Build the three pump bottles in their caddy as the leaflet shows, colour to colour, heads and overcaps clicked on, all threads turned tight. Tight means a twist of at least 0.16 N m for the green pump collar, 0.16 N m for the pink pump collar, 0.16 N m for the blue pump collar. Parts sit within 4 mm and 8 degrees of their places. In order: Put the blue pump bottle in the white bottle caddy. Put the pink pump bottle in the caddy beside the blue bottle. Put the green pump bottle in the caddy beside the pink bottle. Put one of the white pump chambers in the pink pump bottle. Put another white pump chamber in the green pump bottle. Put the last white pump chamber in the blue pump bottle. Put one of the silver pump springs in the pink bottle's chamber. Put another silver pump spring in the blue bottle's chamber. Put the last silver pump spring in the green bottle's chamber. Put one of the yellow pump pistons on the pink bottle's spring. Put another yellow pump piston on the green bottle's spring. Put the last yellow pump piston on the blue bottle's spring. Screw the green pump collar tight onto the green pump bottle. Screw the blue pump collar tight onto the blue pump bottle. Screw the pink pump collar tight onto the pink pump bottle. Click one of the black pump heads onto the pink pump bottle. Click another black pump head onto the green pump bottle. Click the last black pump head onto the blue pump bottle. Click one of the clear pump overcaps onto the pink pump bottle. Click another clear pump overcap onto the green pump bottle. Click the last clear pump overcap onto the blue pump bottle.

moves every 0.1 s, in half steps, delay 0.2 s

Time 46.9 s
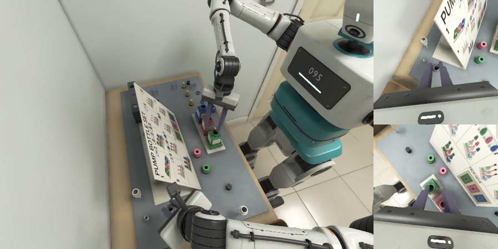C554 R522650361490597480412500547043e532561446 L485642280462587533566501575022e585583251

R428508589512500496500e513516545 L567430559503494499500
R428512589510500495500e512518538 L579456571501494498500
R426512588510500495500e509516528 L585476579501494498500
R428514589512500496500 L587492585501494498500
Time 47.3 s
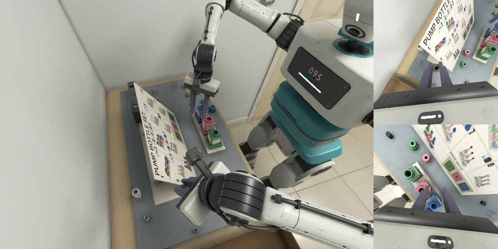C554 R506651380494599487412501547043e535564457 L498626292460586531562501578021e595572245

R429518588512500496500 L581500591501494498500
R432522583512500496500 L571502599501494498500
R442524570511500497500e495512497 L558500605501494498500
R456522553507500500500e494508494 L545500611501494498500
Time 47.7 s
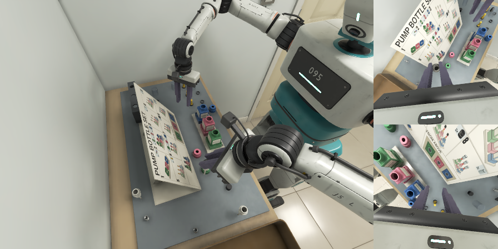C554 R490655399499600495412501547043e536569460 L516624312459587528558501582021e600568243

R474520531504500500500 L533500616501494498500
R486518515504500500500 L521500620503494499500
L508500619503494499500
L499502618502494501500e433470593
